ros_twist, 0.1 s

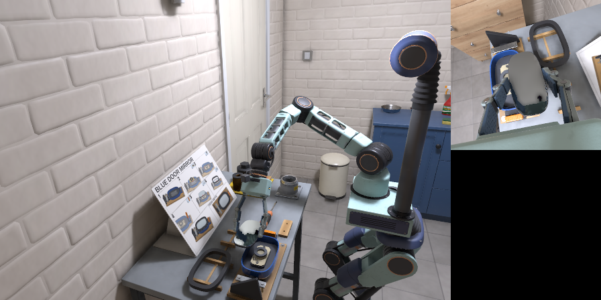R 396 435 917, -2 60 -80, 100 4 1, 77. Base. Camera 52 1240 1601, 42 -82 -40, -90 -43 -6

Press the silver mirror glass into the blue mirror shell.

twist: {linear: {x: -0.141, y: 0.081, z: -0.010}, angular: {x: -0.04, y: 0.04, z: 0.04}}
gripper: {position: 0.060}
cmd_vel: {linear: {x: 0.000, y: 0.000}, angular: {z: 0.00}}
